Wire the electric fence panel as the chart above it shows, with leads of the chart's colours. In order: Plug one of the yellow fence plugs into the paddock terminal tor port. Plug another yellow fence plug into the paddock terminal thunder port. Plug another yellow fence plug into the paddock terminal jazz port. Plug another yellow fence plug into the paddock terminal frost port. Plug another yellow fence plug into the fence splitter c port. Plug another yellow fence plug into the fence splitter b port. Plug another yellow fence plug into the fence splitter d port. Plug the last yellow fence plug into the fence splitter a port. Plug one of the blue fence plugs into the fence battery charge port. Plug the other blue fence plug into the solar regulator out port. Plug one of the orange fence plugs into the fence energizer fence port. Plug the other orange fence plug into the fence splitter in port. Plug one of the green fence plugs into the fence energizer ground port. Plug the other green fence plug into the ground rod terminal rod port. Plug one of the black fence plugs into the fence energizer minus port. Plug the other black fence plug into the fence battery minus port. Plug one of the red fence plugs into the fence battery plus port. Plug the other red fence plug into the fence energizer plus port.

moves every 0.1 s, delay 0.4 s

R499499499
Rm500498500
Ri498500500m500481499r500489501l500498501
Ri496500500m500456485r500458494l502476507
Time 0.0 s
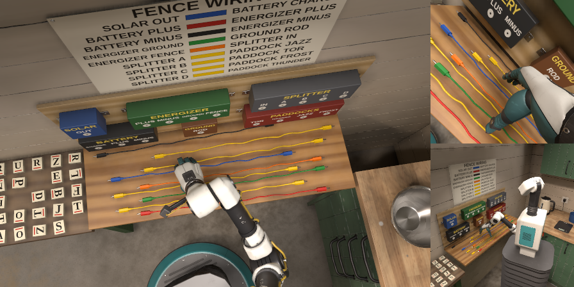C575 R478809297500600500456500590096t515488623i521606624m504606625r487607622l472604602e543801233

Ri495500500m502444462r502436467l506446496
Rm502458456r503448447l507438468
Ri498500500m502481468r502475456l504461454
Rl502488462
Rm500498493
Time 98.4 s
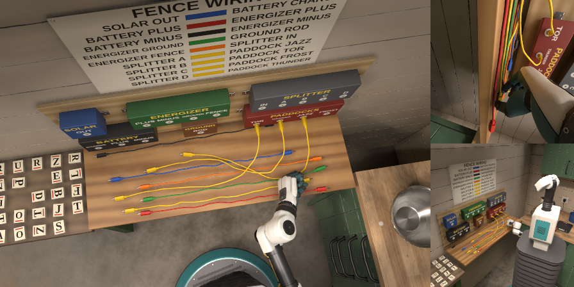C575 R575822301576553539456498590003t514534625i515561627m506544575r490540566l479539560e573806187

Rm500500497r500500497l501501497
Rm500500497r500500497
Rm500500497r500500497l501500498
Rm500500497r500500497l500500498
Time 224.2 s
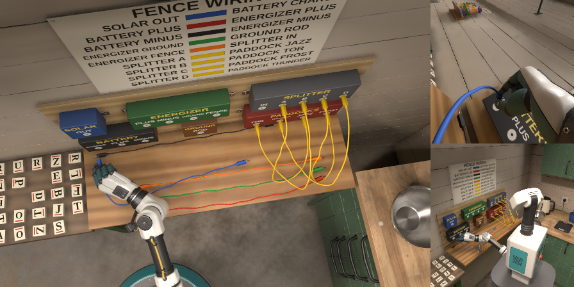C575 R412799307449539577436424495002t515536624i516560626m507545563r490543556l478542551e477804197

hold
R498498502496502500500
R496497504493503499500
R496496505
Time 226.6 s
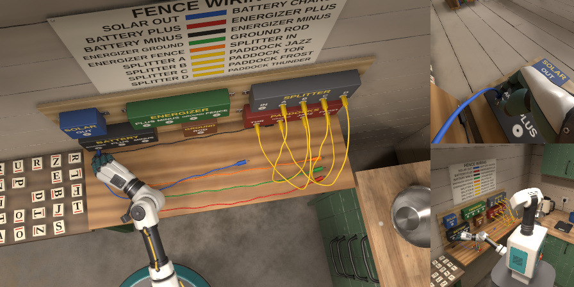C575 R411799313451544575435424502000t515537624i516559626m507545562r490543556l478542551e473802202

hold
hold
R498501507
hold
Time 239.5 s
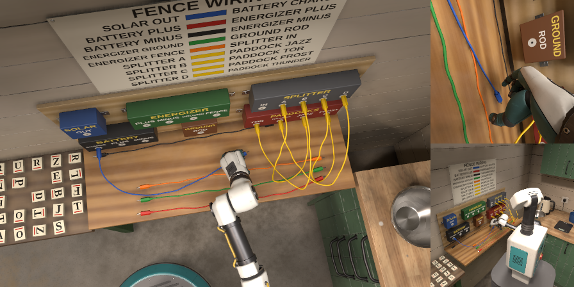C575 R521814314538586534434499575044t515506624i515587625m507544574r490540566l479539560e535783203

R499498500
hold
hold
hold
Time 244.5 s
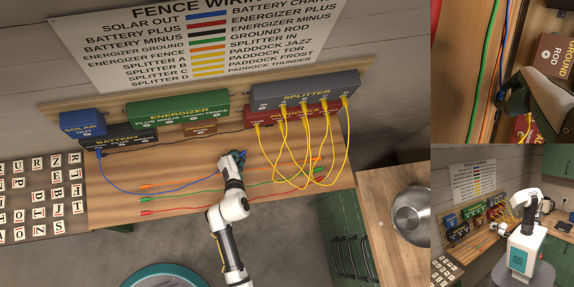C575 R523821322554554565424499564002t515535625i516560626m507545563r490543556l478542551e524794197

R474454496498490508500
R471452497497489509500
R470451497497488510500t500513496i502488496
R469450498497488510500t500515495i502486495
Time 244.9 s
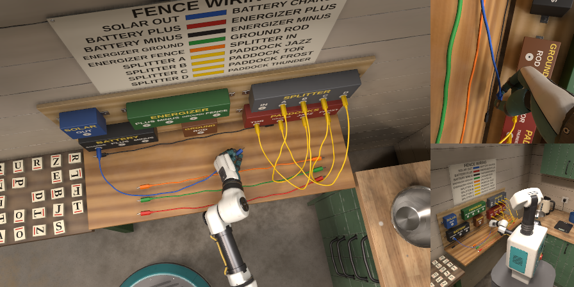C575 R517807320547556568420496560002t515535625i516560626m507545563r490543556l478542551e530790197

R467451498498488510500t500517494i502484494
R465453497499487509500t501519493i503483493
R463455496501487508500t500513496i502489496
R461457496502487507500t500515495i502487496
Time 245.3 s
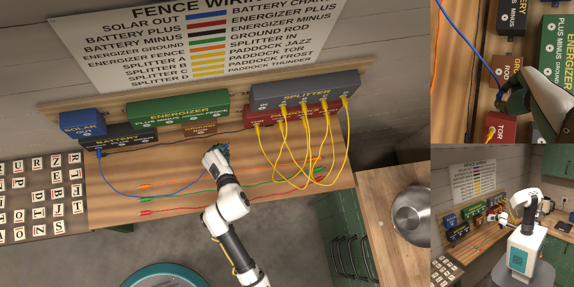C575 R504788319528564571412487546002t515535625i516559626m507545563r490543556l478542550e540779203

R459460496504487506500t500512496i501490497
R457462495505487506500
R456463495506488505500
R456464495506488505500
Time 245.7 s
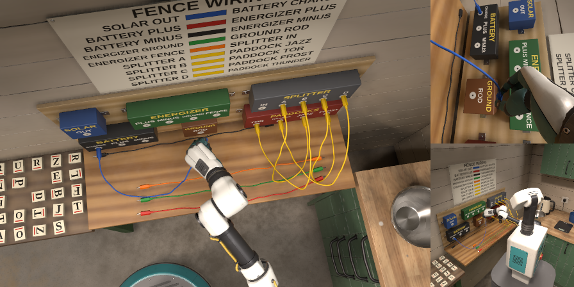C575 R487768317504566575407475527002t514535625i516559626m507545563r490543556l478542550e540774211

R455465495506488505500
R455467494506488505500
R454472493505490504500
R452477491505491504500
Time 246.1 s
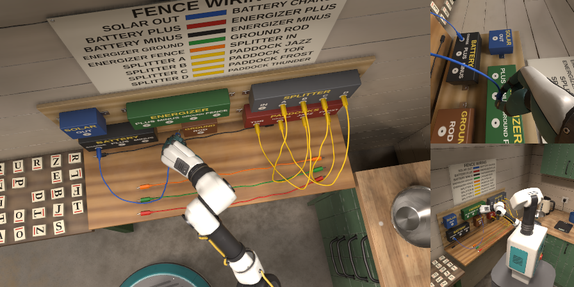C575 R468752315486559579406466508002t514535625i516559626m507545563r490543556l478542550e528779220

R450485489504493503500
R450493488503495502500
R452503488503497502500
R454511488503497501500
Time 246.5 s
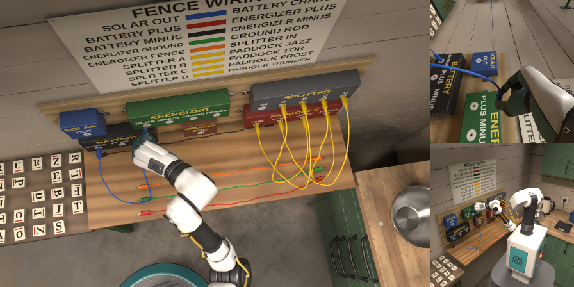C575 R450743312472553580408461494002t514535625i516559626m507545563r490543556l478542550e507783229

R460520489503495500500
R466526492503493499500
R472532495504492499500t502511497
R476535498504491498500
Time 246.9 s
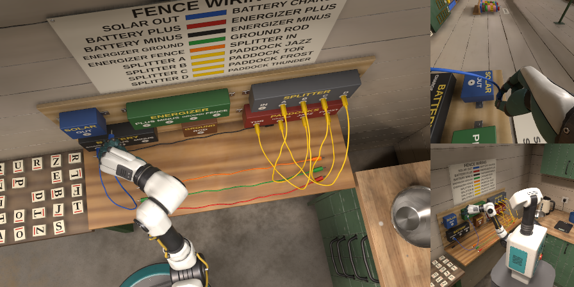C575 R430744308466548581410459486002t514535625i516559626m507545563r490543556l478542550e478789226

R482529507503493498500
R486520515502495499500
R492509512
hold
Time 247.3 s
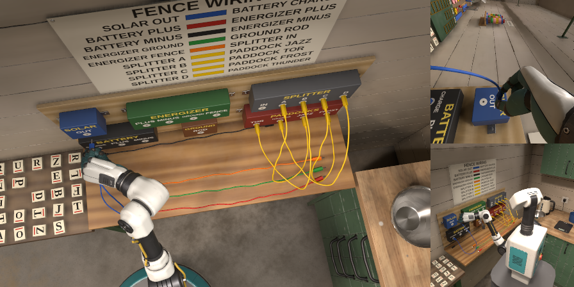C575 R418757305458545579411462474002t514535625i516559626m507545563r490543556l478542550e469794217

hold
R500498497
hold
hold
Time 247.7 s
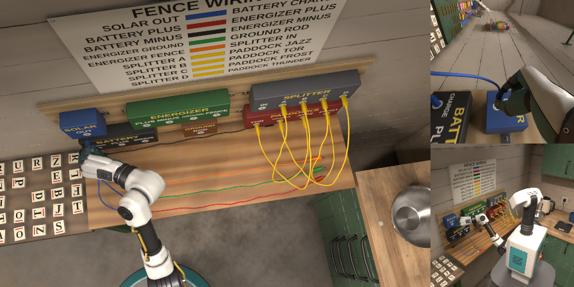C575 R414762310455544578412463470002t515535625i516559626m507545563r490543556l478542550e469793218

hold
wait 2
R499498498
hold
R499498498
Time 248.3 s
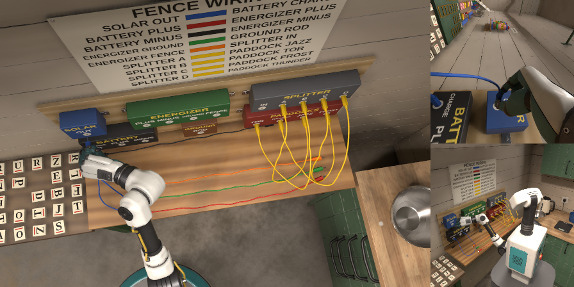C575 R414763310455544578412463470002t515535625i516559626m507545563r490543556l478542550e469793218

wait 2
R499499500
R498500501
R498499502
R498499503
R498499504
R498499503
R499497502
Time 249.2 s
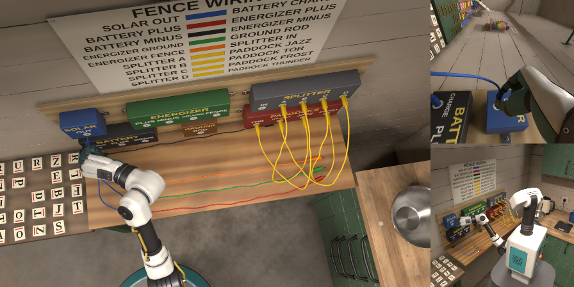C575 R414763310455544578412463470002t515535625i516559626m507545563r490543556l478542550e469793218

R499497502
R499498503
R498499503
Rt500514495i501488496
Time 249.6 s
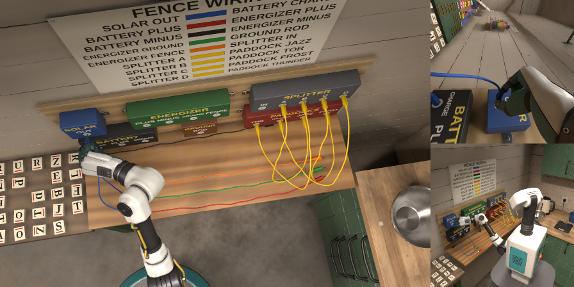C575 R413763312455544578412463470002t515535625i516559626m507545563r490543556l478542550e469792220

Rt500516494i502486495
Rt500518494i502484494
Rt500519493i503482493
Rt500521492i503480492
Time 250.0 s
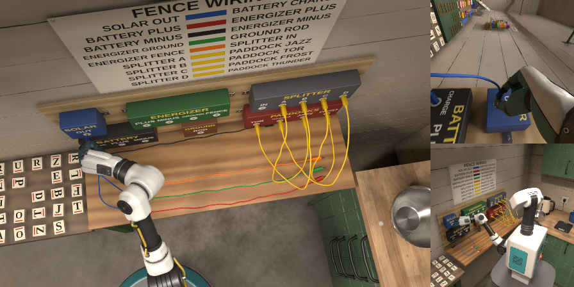C575 R413763313455544578412463470002t516535625i516559626m507545563r490543556l478542550e469792221

Ri504479492
R499499501t501525489i505476489l500500501
R498499505t503536482i507466482
R497498508t503537481i506465480
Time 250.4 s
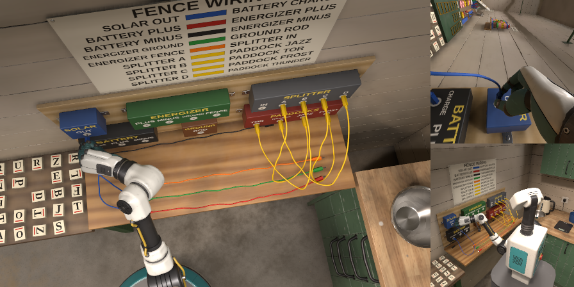C575 R413763313455544578412463470001t516536625i516559626m507545563r490543556l478542550e469792221

R497499510l501500500
R498499510i508464480
R497499510500501500500
R497500511
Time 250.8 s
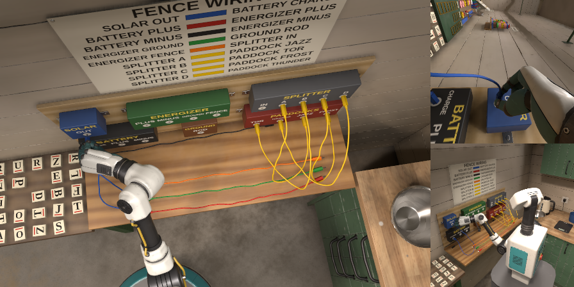C575 R413763314455544578412463470000t516537624i516558625m507545563r489543556l478542551e469791222

hold
Rt502536481
hold
hold
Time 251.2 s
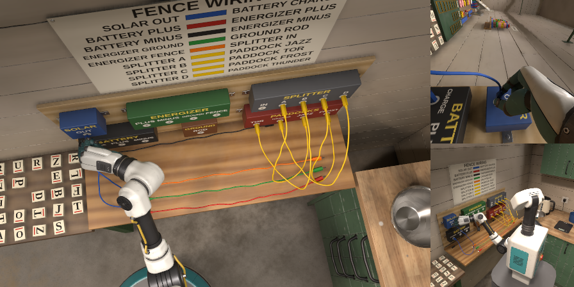C575 R412762315455544577412463470000t518537624i516558625m507545563r489543556l478542551e468790223

hold
R498500504t500534483i507467482
R499500501t499526488i505474488
R499500500t498521491i504479491
